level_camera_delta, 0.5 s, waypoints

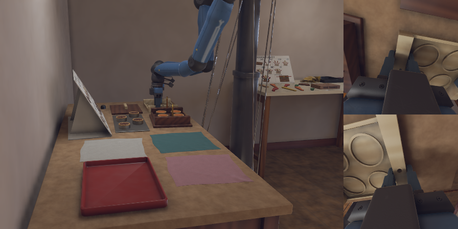R -78 429 2120, 0 100 0, -21 0 98, 29. L -82 429 1912, 0 100 0, -22 0 98, 30. Base. Camera 460, 0 24 97, 100 -1 0

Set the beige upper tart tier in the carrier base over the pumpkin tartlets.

R500490500500500500471 L501490500500500500470 B500500500
